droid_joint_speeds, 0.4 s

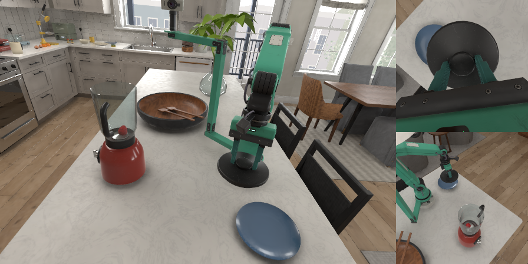R joints -24 -23 133 64 1, 227 99 237, 10 4 -99, 39 -92 0, 51. Camera 664 297 585, -65 -57 -50, -69 72 9

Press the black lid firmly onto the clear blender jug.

[0.70, 0.03, -0.44, 0.40, -0.01, 0.66]
